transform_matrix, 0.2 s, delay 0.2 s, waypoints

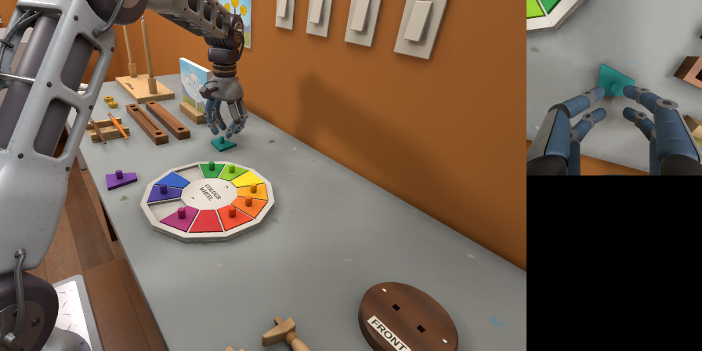R 845 360 844, 0 0 -100, -42 91 0, 25, tips 18 -20 146, 18 21 147, -18 20 146, -18 -20 146. Camera 452 -352 1201, 51 68 -53, 82 -58 4
matrix: -0.907 -0.422 0.003 0.845 -0.422 0.907 0.002 0.360 -0.004 0.001 -1.000 0.844; gripper: 0.025; thumb: 0.018 -0.020 0.146; index: 0.018 0.021 0.147; middle: -0.018 0.020 0.146; ring: -0.018 -0.020 0.146

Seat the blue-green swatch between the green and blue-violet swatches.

matrix: -0.907 -0.421 0.002 0.845 -0.421 0.907 0.002 0.360 -0.003 0.001 -1.000 0.826; gripper: 0.024; thumb: 0.018 -0.021 0.146; index: 0.018 0.020 0.146; ring: -0.018 -0.021 0.146
